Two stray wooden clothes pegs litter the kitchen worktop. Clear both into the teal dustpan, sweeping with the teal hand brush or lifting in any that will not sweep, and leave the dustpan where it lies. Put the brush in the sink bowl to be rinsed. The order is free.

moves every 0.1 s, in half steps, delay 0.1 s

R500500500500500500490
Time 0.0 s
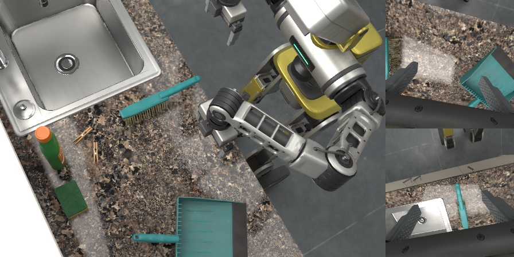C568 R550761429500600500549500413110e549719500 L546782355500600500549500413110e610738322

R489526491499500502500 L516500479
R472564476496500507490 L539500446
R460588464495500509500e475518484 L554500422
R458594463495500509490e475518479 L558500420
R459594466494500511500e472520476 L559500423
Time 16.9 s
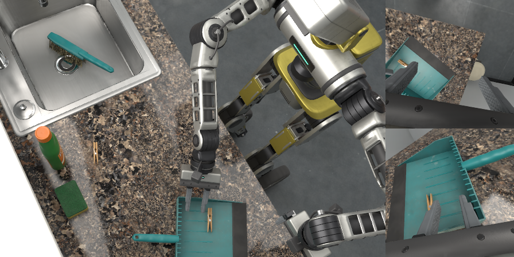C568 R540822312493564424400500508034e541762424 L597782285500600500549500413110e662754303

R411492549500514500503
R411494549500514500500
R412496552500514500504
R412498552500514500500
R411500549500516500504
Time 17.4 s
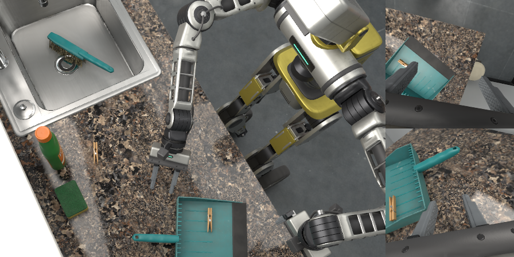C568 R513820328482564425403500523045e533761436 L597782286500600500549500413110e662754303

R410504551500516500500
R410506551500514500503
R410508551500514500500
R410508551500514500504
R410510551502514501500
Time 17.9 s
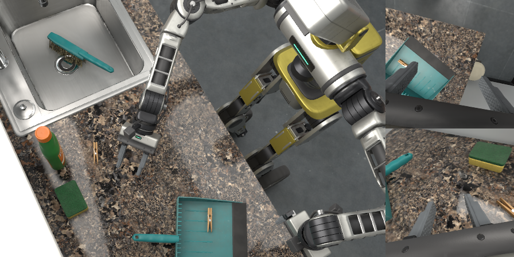C568 R488821342472564428407500537052e528765446 L597782286500600500549500413110e662754303

R413512550500514500503
R418518546500514500500
R429522541500512500500
R460514523500508500500
R487504507
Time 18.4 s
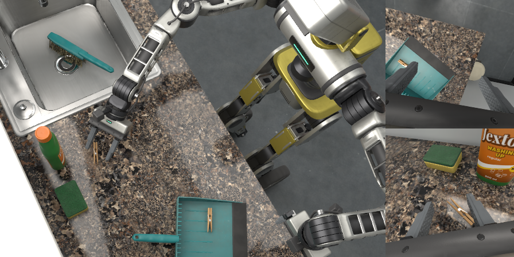C568 R465825355464564433412500548059e527774449 L597782286500600500549500413110e662754303

hold
hold
R499520497500504500500
R497538496500506500500
R499540497500506500500
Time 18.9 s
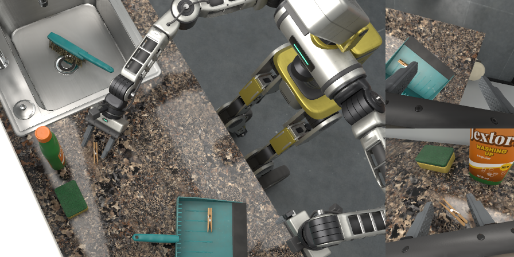C568 R464827356462564434413500550059e527775448 L597782286500600500549500413110e662754303

R500528500
R502516501
R500506500
hold
R500500500500500500460
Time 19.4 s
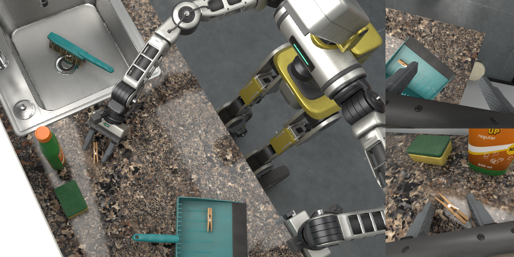C568 R464834355460564435415500552059e528779446 L597782286500600500549500413110e662754303

R500500500500500500460
R500500500500500500461
hold
hold
hold
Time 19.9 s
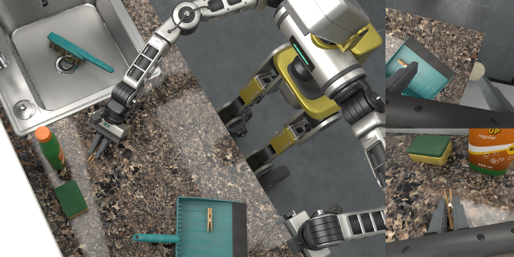C568 R464834355460564435415500552011e528779446 L597782286500600500549500413110e662754303

hold
hold
R501454498
R508414493500498500500
R530418482502494501500
R555448466500488500500e500448500
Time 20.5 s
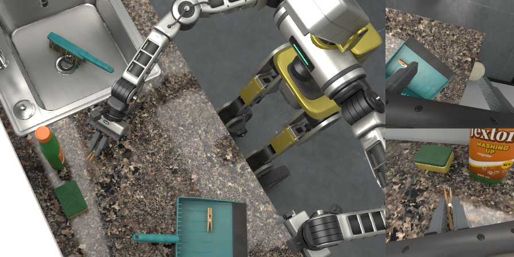C568 R464824355460564434415500552011e527773448 L597782286500600500549500413110e662754303

R575470450500484500500e504460489
R589482442500482500500
R595490440500482500500
R595492440500482500500
R595494440501482498500
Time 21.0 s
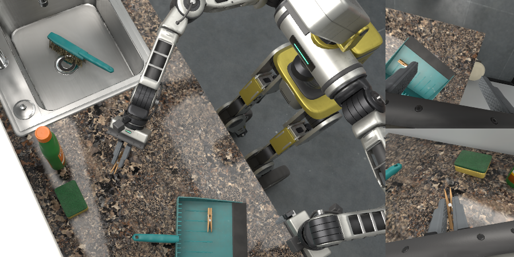C568 R485816342470564430408500539011e528763445 L597782286500600500549500413110e662753303

R595494440500482500500
R595498440500480500500
R594502442500480500500
R594506442498482499500
R595508440498482499500
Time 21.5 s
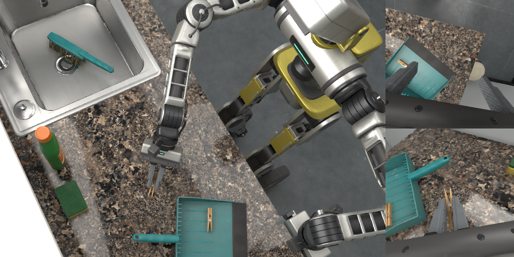C568 R511815325483565426403500522011e533761435 L597782286500600500549500413110e662753303

R593510439500482500500
R592514441500482500500
R586520447500482500500
R572528455500486500500
R545548472500492500500
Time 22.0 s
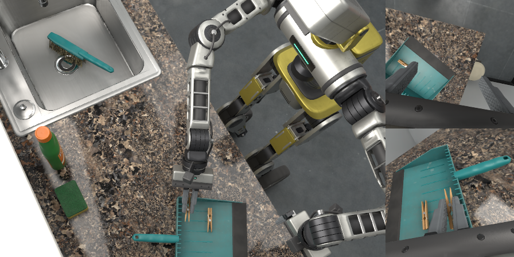C568 R536818309496564424400500505011e543767422 L597782285500600500549500413110e662753303

R520564488
R504556497
R500538500
R499518502
hold
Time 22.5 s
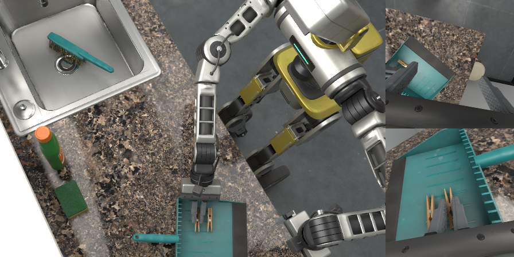C568 R543832305499564424400500502011e548777417 L597782285500600500549500413110e662753303

hold
hold
R500500500500500500515
hold
hold
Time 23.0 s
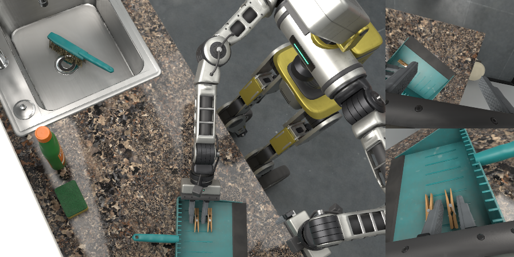C568 R543832306499564424400500502025e548777417 L597782286500600500549500413110e662753303

hold
R500494500
R502464505
R504430514500500500521
R509422533e470414529
R518430551500500500531
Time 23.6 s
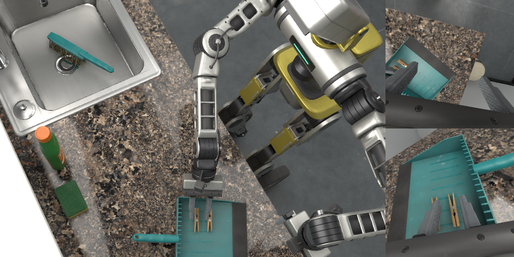C568 R543824307498564423400500502034e546770419 L597782285500600500549500413110e662753303

R523438563
R524442568501500498522
R526450574
R527456576500498500523
R529464580
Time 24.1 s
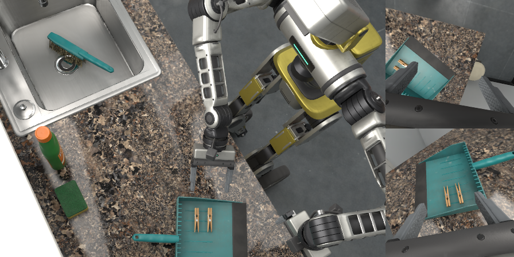C568 R549806326498564423400500502101e540745432 L597782285500600500549500413110e662754303

R528470577
R520482547
hold
hold
hold
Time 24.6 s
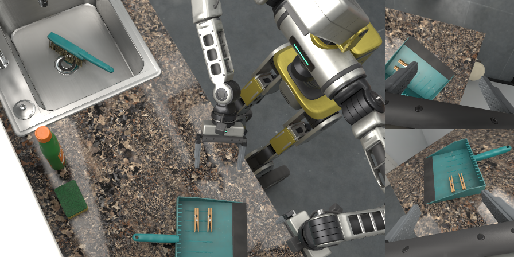C568 R554801339499564423400500502110e536737445 L597782285500600500549500413110e662754303

hold
hold
hold
R500500500
hold
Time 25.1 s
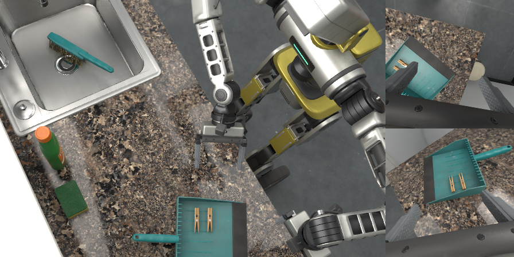C568 R554801339499564423400500501110e536737444 L597782285500600500549500413110e662754303

hold
hold
hold
hold
hold
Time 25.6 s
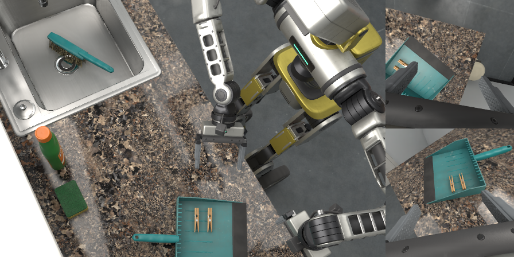C568 R554801339499564423400500501110e536737444 L597782286500600500549500413110e662754303

done
